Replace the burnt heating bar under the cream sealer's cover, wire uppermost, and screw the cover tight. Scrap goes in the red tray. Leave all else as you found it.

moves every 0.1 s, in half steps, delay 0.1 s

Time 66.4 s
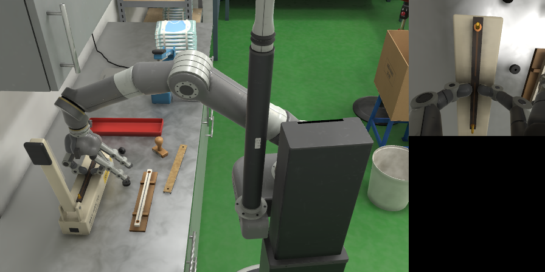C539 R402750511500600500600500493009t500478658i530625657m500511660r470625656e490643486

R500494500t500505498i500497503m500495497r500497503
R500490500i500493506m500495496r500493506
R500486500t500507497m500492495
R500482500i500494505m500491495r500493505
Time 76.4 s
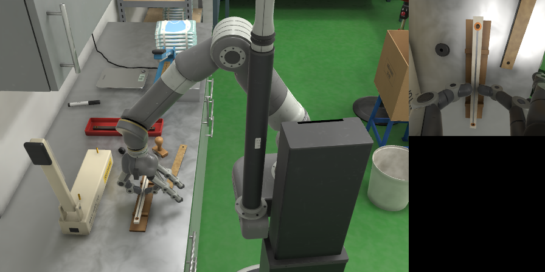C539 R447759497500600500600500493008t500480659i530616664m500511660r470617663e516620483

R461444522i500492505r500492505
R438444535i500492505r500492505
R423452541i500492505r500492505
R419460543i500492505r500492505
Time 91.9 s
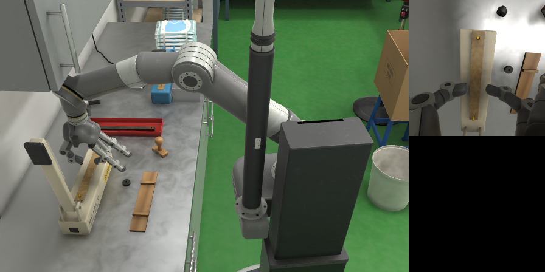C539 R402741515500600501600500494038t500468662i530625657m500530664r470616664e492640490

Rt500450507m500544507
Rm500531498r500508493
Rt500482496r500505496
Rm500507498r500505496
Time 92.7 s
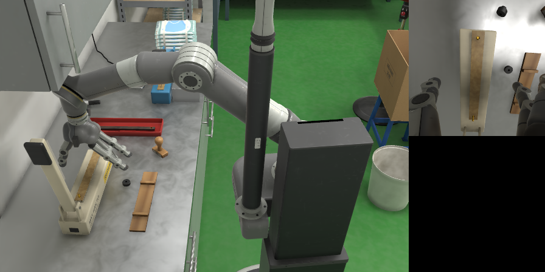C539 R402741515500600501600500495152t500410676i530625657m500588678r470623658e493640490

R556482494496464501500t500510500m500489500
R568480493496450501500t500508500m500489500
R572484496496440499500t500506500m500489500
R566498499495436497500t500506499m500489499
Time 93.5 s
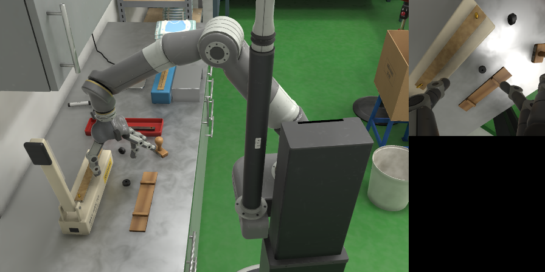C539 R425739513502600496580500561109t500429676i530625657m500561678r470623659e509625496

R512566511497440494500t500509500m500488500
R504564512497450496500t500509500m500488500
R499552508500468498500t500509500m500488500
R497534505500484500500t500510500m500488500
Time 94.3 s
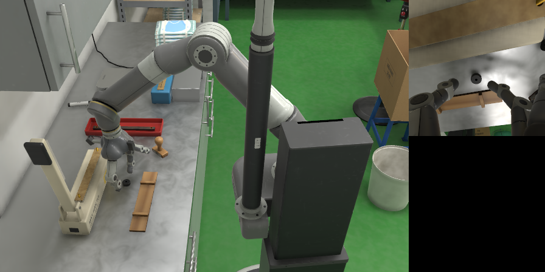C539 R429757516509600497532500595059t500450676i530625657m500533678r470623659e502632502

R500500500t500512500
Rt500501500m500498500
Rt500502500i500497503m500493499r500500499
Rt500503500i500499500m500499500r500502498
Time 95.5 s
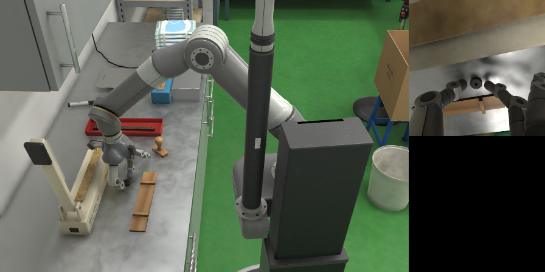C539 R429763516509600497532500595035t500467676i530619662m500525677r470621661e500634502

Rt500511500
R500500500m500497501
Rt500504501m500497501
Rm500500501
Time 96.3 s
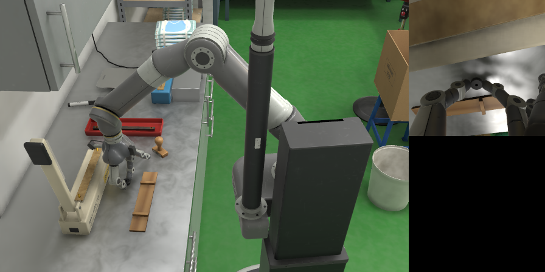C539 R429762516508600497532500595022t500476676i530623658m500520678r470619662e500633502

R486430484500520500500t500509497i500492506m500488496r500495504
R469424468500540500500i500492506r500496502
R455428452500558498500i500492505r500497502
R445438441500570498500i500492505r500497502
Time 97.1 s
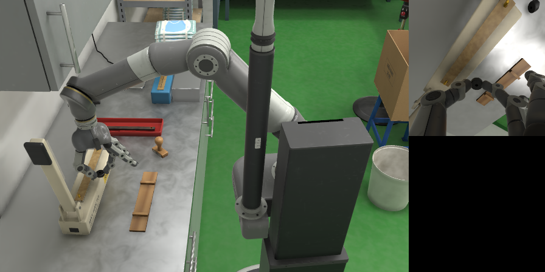C539 R412736498504600492588500547020t500477675i530604671m500520677r470606672e500632490

R449504440500568502500i500493504
R464510459500548502500
R479508477500526502500
R491504491500510502500
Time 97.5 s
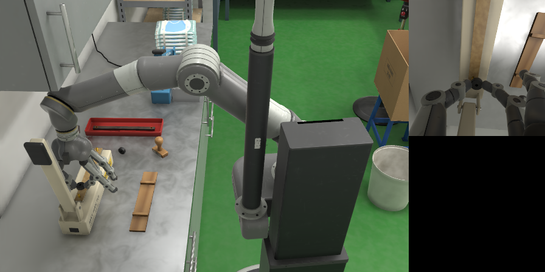C539 R401737485500600492600499498020t500477675i530596676m500520677r470606672e494638482

hold
hold
R502500502498500500500
hold
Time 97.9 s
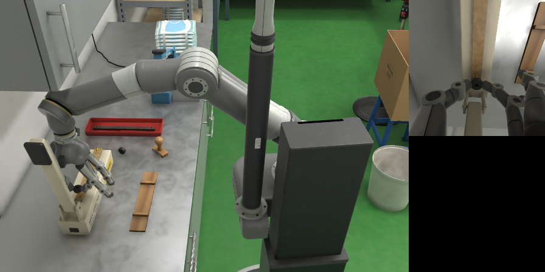C539 R399737484499600492600500494020t500477675i530595676m500520677r470606672e494638481

hold
R500500500
R500504500
R500510500
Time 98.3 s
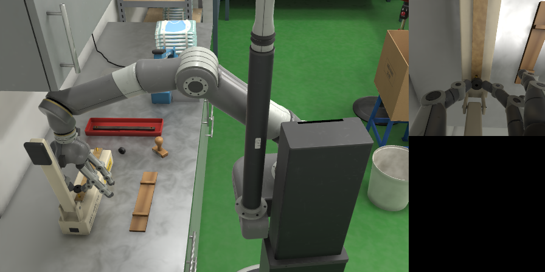C539 R400737484499600491600500494020t500477675i530595676m500520677r470606672e494638481

R500512500
R500512500
R500510500
R500510500
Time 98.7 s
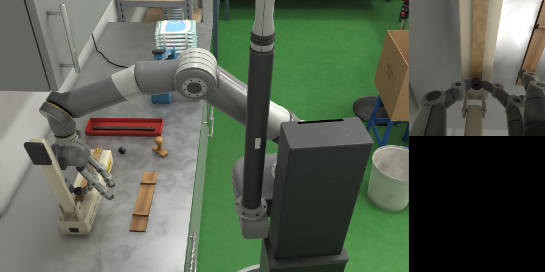C539 R399740484499600491600500494020t500477675i530595676m500520677r470606672e493639481

R500510500
R500512498t500504499m500492498r500501499
R500500500t500501500m500498500r500501500
Rt500499500m500501500r500501500
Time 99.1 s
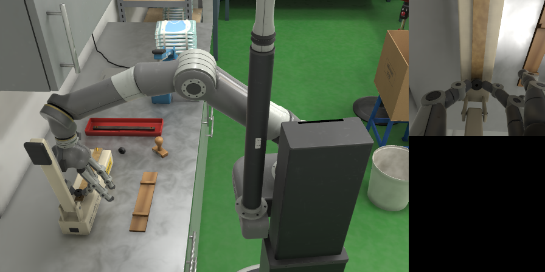C539 R399742484499600491600500494020t500477675i530595676m500520678r470605672e492640481

Rt500497500m500502500
Rt500496500m500503499
Rt500493500i500505497m500506500r500503498
Rt500493500i500517491m500507500r500511492
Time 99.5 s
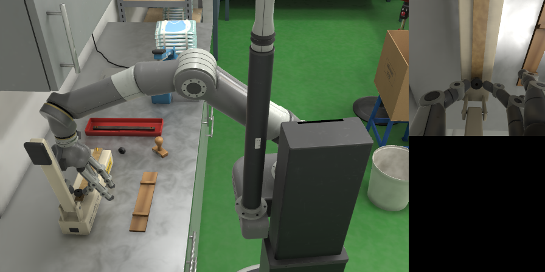C539 R399741485499600491600500494026t500474676i530595676m500523678r470605672e493639481

Ri500517491m500506500r500510493
Ri500516490m500504500r500514489
Rt500505500i500516487m500496500r500513489
R502498500502500500500t500510500m500490500
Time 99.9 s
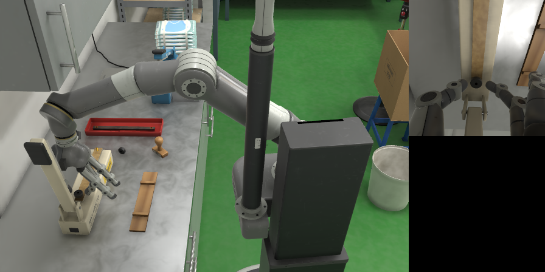C539 R399741485499600491600500494039t500468676i530613667m500530678r470616664e493639481

Rt500503499i500508493m500496499r500506495
R504500497t500502500i500504497m500498500r500505495
Rt500501500m500499500r500504496
R499500496t500504499i500499501m500494499r500501499
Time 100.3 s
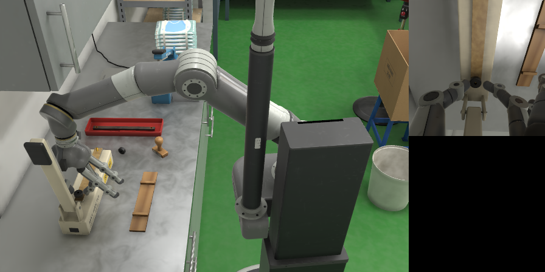C539 R400741484499600492600500494027t500473675i530624658m500524677r470622660e493639481

R497500496t500503500i500499500m500497500r500503497
R498500500t500499500i500500499m500501500r500504496
R499500504t500503499i500499500m500497499r500503497
Rt500506498i500496504m500491497r500499500
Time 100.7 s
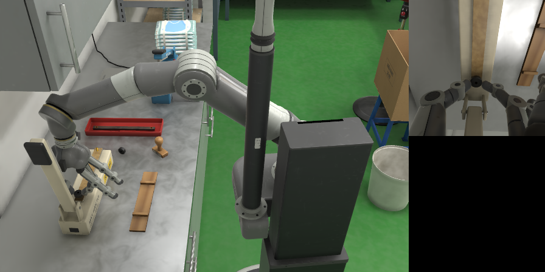C539 R399741484500600492600500494023t500475675i530623657m500521677r470620661e493640481

R500500502t500508498i500494505m500488496r500495504
R502500500t500505499i500492506m500492498r500494505
Rt500502500i500492506m500497500
R502504498i500493505r500501499
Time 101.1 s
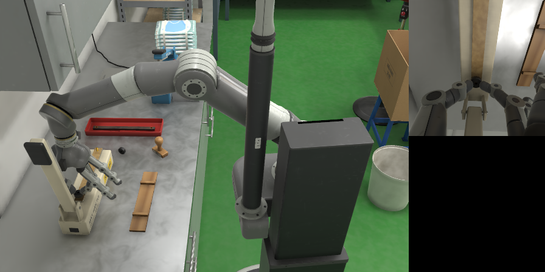C539 R399740484499600492600500494012t500480674i530616663m500515676r470613667e493640481

Rt500502500m500497500
Ri500494504m500498500
Rt500502500r500499500
Rt500503500m500497500r500498501
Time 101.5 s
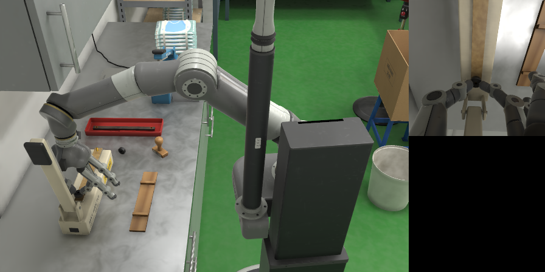C539 R400740484499600492600500494012t500480674i530610668m500515676r470614666e493639481

R500508500t500504499i500497502m500495499r500496503
R500512500i500497502r500496503
Rt500499500i500503498m500501500r500501499
R498500500t500491501i500512492m500510502r500510493
Rt500487501i500518487m500515502r500513490
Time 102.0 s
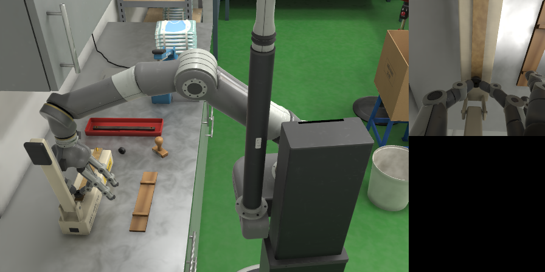C539 R400740484499600492600500494011t500480675i530607670m500515676r470609669e493639481

R500502500t500487501m500515502r500513490
Rt500492501
Rm500504500
Rt500499500
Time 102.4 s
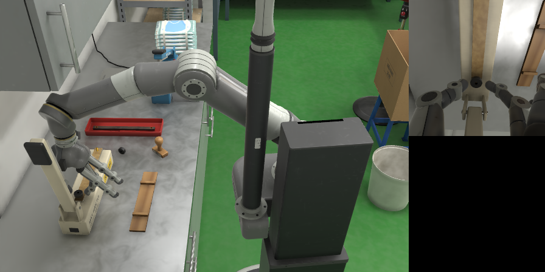C539 R399741484500600492600500494036t500469676i530623658m500528678r470622659e493640481

hold
R504504501488500502500
R511512505468500502500
R511510509468500502500
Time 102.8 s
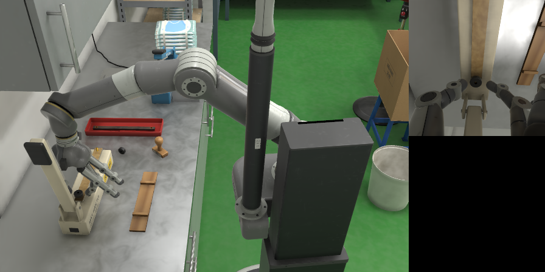C539 R400741484499599485600500494040t500467676i530624657m500531678r470625657e493639482

hold
R501500496496500501500
hold
hold
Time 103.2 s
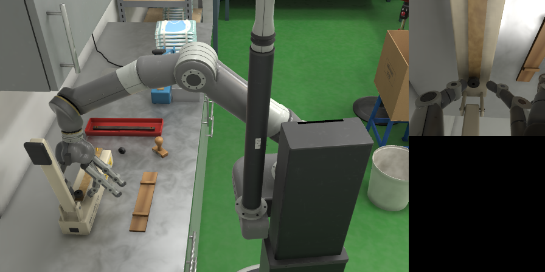C539 R401742484498597475600501494040t500467676i530624657m500531678r470625657e493639489

R501500504
hold
R500500502
hold
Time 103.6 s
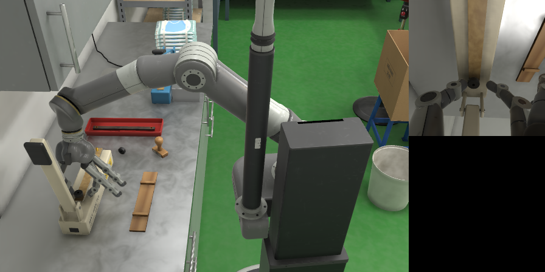C539 R401742485498597475600500493040t500467676i530624657m500531678r470625657e493639489

hold
hold
R517500518
R533500534
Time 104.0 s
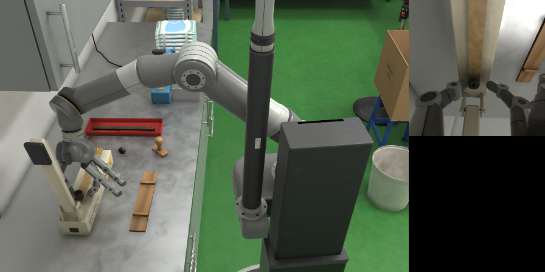C539 R401742485498597475600500494040t500467676i530624657m500531678r470625657e493639489

R548498530
R556498508
R545498478t500503500
R526500454t500502500
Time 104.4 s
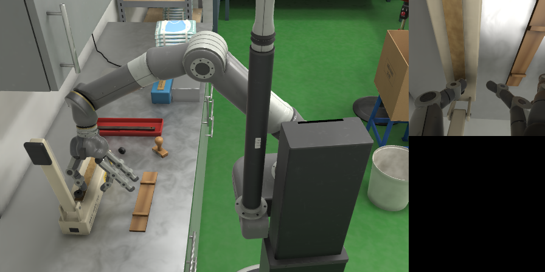C539 R410742490498597474600501493041t500466676i530624657m500531678r470625657e499633491

R501500445t500501500
R477500449t500499500
R458502475
R450502503t500497500
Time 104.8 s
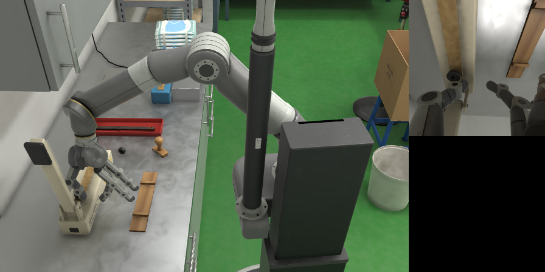C539 R410742479498597475600501493038t500470675i530624657m500531678r470625657e501631486

R458500530t500496501
R470500548t500495501
R496502561t500496501
R524502555
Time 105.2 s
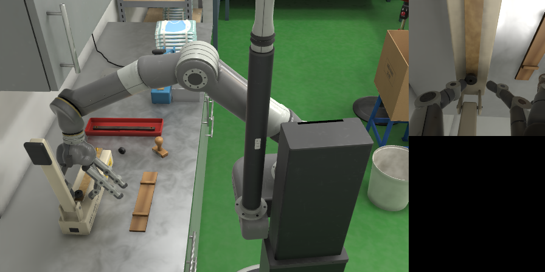C539 R402742484498597475600500494043t500464676i530624657m500531678r470625657e494638488

R545500534t500502500
R554498509t500504499
R544498480t500504499
R526500456t500504499
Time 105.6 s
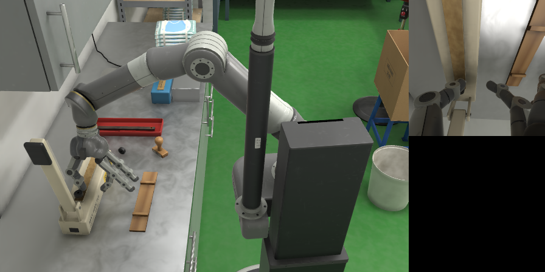C539 R411742489497597474600501493043t500465676i530624657m500531678r470625657e499633491

R501500445
R477500447
R458502473
R450502503t500497501
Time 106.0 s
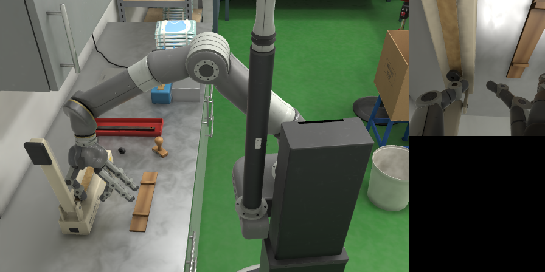C539 R410742479498597475600500493038t500470675i530624657m500531678r470625657e500632487

R458502530t500497501
R472502548t500495501
R496502561t500496501
R522502558
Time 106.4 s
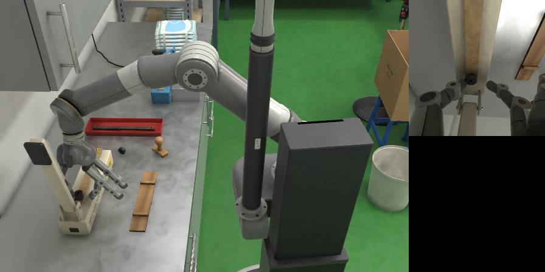C539 R402743484498597475600500494043t500464676i530624657m500531678r470625657e494638488

R545498536t500503500
R555498507
R543498478t500503499
R524500456
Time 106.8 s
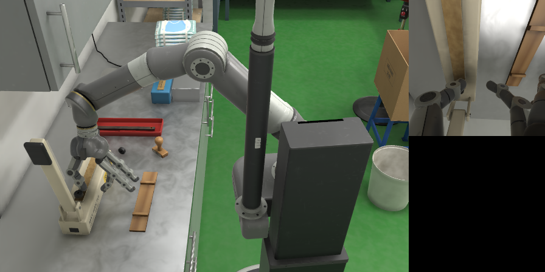C539 R411743489497597474600501493042t500465677i530624657m500531678r470625657e499633491

R500500443t500502499
R478498444
R458500473
R448502505t500498501
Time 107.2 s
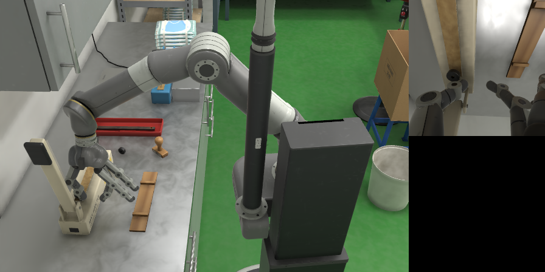C539 R410742478498597475600501493039t500469675i530624657m500531678r470625657e501631486

R456502530
R472502548t500496501
R498504559500502500500t500497501
R524502555
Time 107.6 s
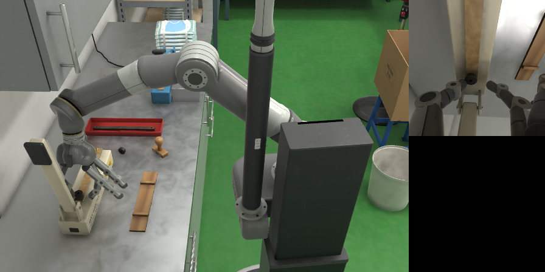C539 R402742484498597475600500494043t500465676i530624657m500531678r470625657e494638488

R545500536
R554498509t500504499
R543498478t500504499
R526500454
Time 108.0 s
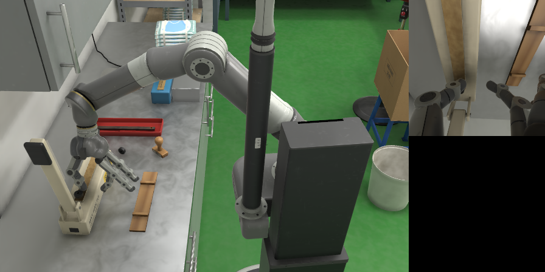C539 R411742489498597474600501493042t500466676i530624657m500531678r470625657e499633491

R501500445t500501500
R477500449
R459502477
R450502505
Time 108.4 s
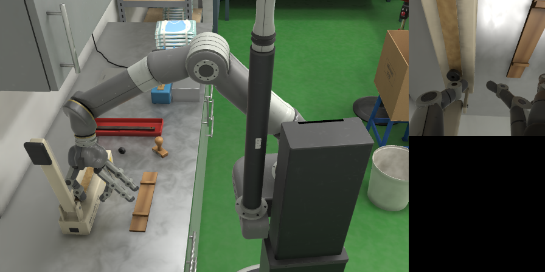C539 R410742478498597474600500493039t500469676i530624657m500531678r470625657e500632487

R458500532
R472502548t500496501
R496502561
R524502555
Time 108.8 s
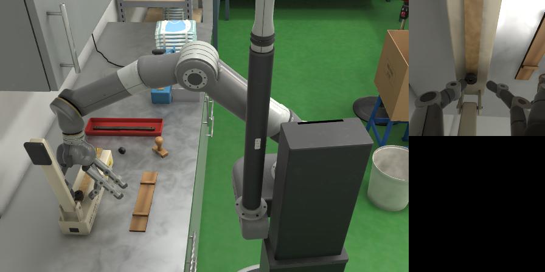C539 R402742484498597474600500494043t500465676i530624657m500531678r470625657e494638488

R545500536
R556500508t500504499
R546498480t500504499
R526498456
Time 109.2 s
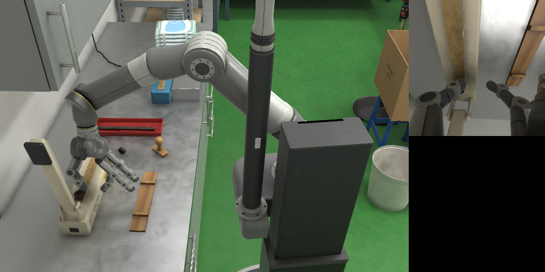C539 R411743489498597474600501493042t500466676i530624657m500531678r470625657e499633491

R501500445
R477500449
R458502475t500499500
R452502505
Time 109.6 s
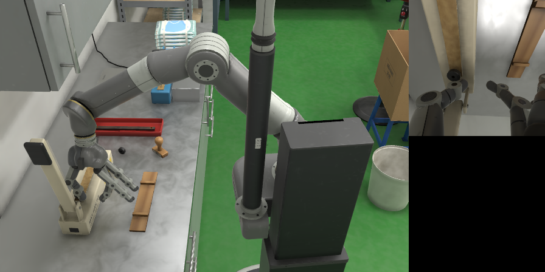C539 R410742478498597474600500493039t500469675i530624657m500531678r470625657e500632487

R458500532t500497501
R470500547t500496501
R485502540t500496501
hold
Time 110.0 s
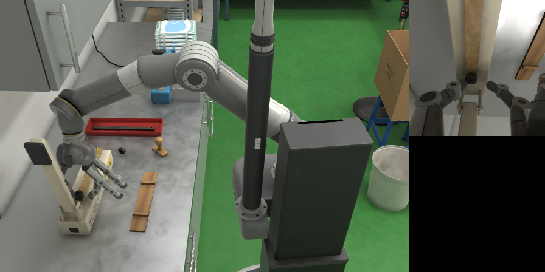C539 R402742483498597474600500494042t500466676i530624657m500531678r470625657e494638488

hold
R503500504t500501500
R505500507t500502500
R513500522t500503500
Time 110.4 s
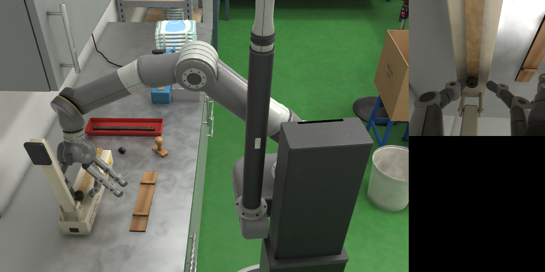C539 R402743484498597474600500494043t500464676i530624657m500531678r470625657e494638489

R525500535t500504499
R544500528t500505499
R553498507t500505499
R543498476t500504499
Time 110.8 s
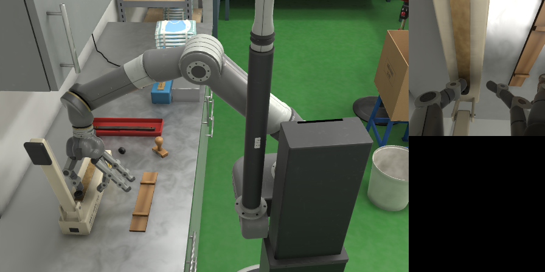C539 R409743490498597474600500493041t500466676i530624657m500531678r470625657e497635491

R526500454t500502499
R501500447t500499500
R477498453
R461500477
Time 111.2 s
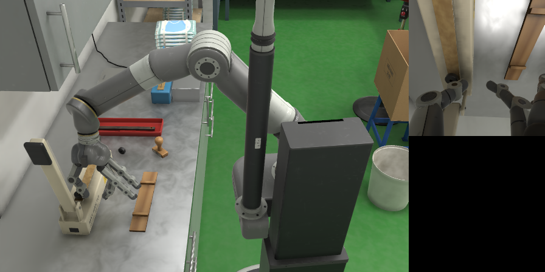C539 R412742481498597474600500493038t500469675i530624657m500531678r470625657e501631488

R450502503
R456502530
R472502548t500496501
R498502559t500496501
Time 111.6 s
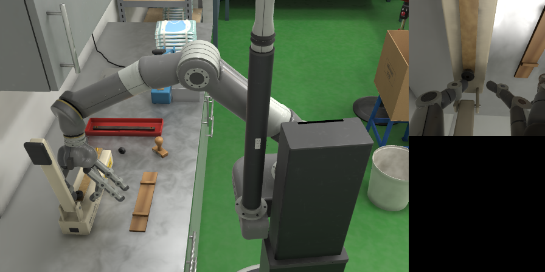C539 R403742481498597474600500494040t500468676i530624657m500531678r470625657e495637487

R524502555
R545502534t500502500
R556500508t500504500
R544498480
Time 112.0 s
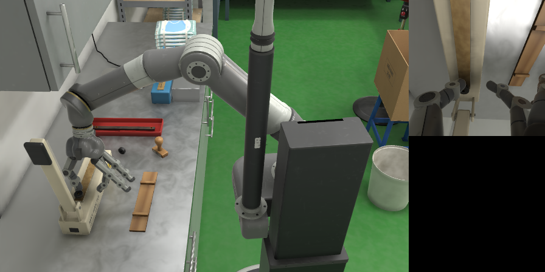C539 R409743490498597474600500493044t500464677i530624657m500531678r470625657e497635491

R526498456t500503499
R501500445
R478500446
R460502475
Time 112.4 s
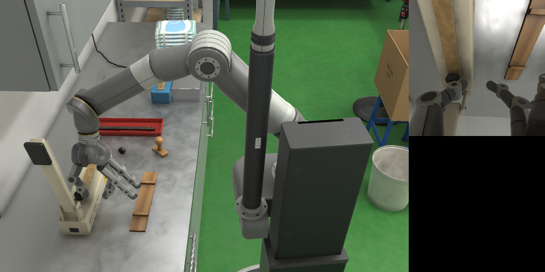C539 R412742481498597474600500493039t500469675i530624657m500531678r470625657e501631488

R450500505
R458500530
R472502546t500497501
R498504557t500497501
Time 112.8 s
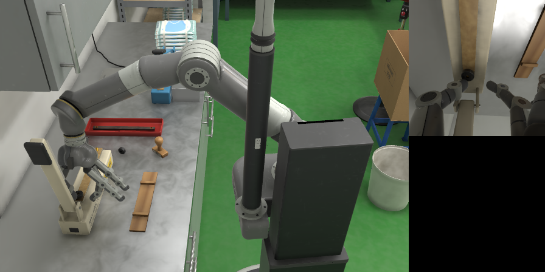C539 R403742481498597474600500494039t500468675i530624657m500531678r470625657e495637487

R524504555
R548502538
R560500514t500504500
R552498481
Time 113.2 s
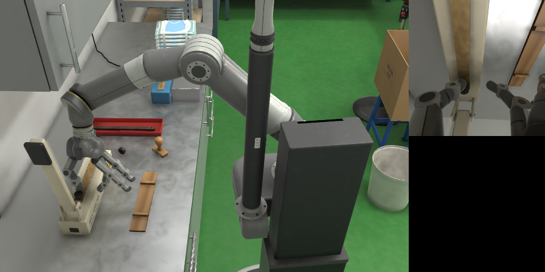C539 R409743490498597474600500493043t500465676i530624657m500531678r470625657e497635491

R532498453
R500500439
R473500447
R453500478
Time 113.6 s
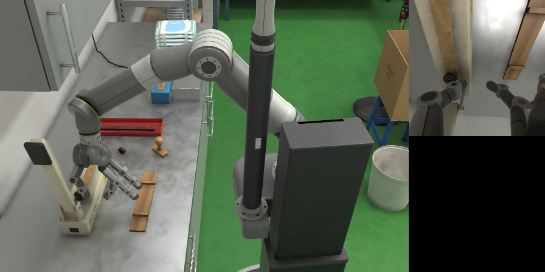C539 R413743480498597474600501493040t500467676i530624657m500531678r470625657e502630488

R449500509
R460500532
R474502548t500497500
R498504559
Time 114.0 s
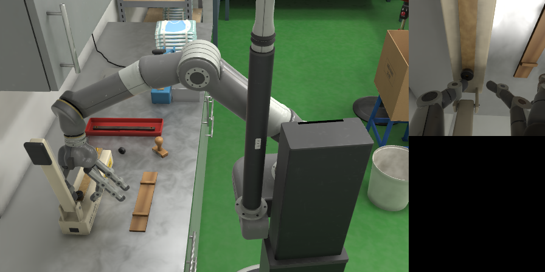C539 R403742480498597474600500494040t500468676i530624657m500531678r470625657e495637487

R522504556
R546502538t500503499
R558500514t500504499
R552498481
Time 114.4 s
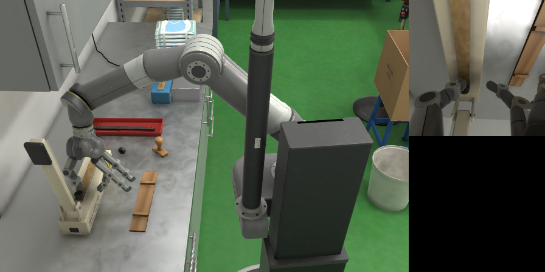C539 R409743491498597474600500493042t500465676i530624657m500531678r470625657e497635491

R534498451
R500500439
R471500448
R453500478
